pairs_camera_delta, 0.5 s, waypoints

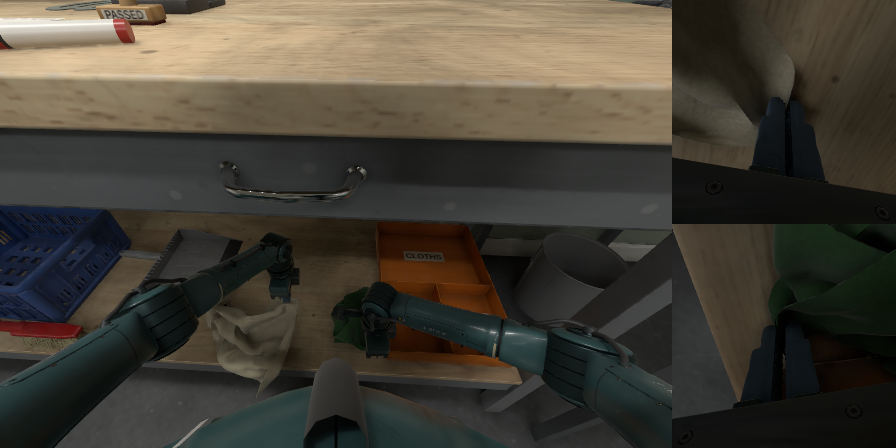R 88 305 679, 0 73 68, -1 -68 73, 5. L -141 209 784, 0 74 68, 1 -68 74, 2. Base. Head 0 43. Camera 702, 0 -73 -68

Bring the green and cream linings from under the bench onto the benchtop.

R: position x=-14 y=-33 z=-29 rotation rx=+0.1 ry=-0.1 rz=+0.2 grip=-5 | L: position x=-3 y=-31 z=-36 rotation rx=+0.3 ry=+0.0 rz=+0.6 grip=-2 | base forward=+0 left=+0 turn_left=+0.0
